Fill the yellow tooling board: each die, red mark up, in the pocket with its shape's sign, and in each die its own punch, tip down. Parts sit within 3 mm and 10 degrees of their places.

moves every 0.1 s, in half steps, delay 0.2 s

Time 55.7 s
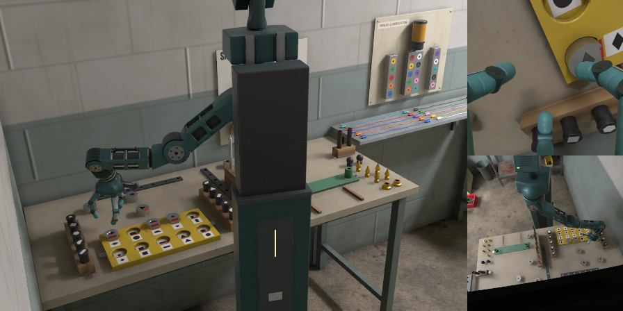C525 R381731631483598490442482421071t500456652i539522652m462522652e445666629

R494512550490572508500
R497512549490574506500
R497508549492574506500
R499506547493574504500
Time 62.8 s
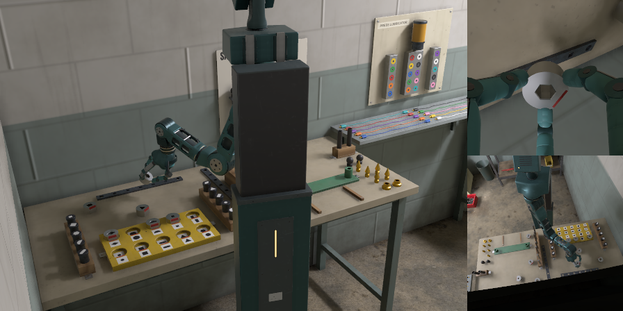C525 R406726691435575516425434503043t500471652i526515652m473515652e484692650

Ri469484483m532484482 B445496572
Ri469484483m532484482 B446495570
Ri469484483m532484482 B453496561
Ri469484483m532484482 B464497546
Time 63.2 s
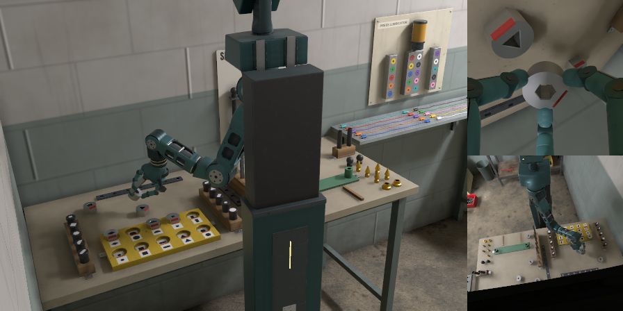C525 R400726650434574506425434490043t500471652i526515652m473515652e484692621

Ri469484483m533484482 B479497527
R500500509i469484483m533484482 B490498507
Ri469484483m533484482 B489498482
Ri469484483m533484482 B479499462
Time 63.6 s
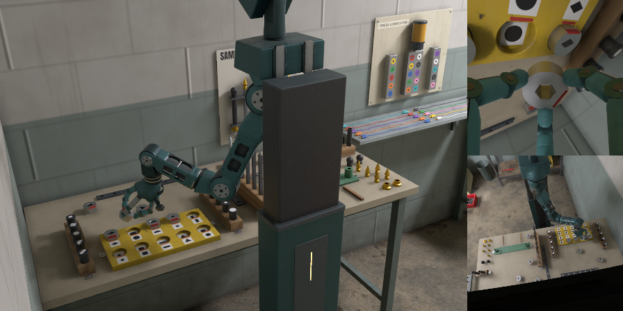C525 R400725623433574498427434481043t500471652i526515652m473515652e486692607

R504496500i469484483m533484482 B472499453
Ri469485483m533484482 B473499456
Ri469485483m533485482 B482499470
Ri469485483m533485482
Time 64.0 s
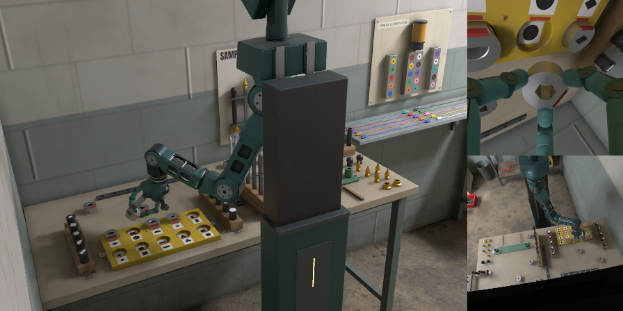C525 R409726629433574504426434489043t500471652i526515652m473515652e494692603

R492504508i469485483m533485482
R494504508i469485483m533485482
Ri469485483m533485482
Ri469485483m533485482
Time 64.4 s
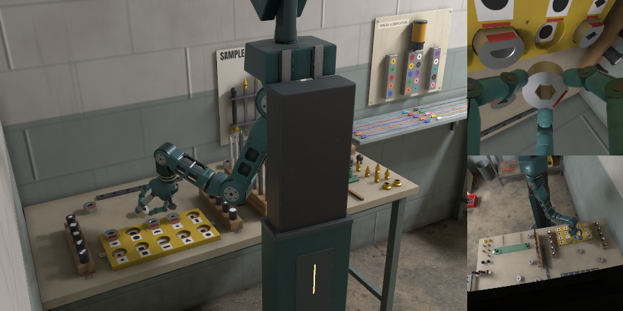C525 R412726631434574507425434492043t500471652i526515652m473515652e495692602

Ri469485483m533485482
Ri469485483m533485482
Ri469485483m533485482
Ri469485483m533485482
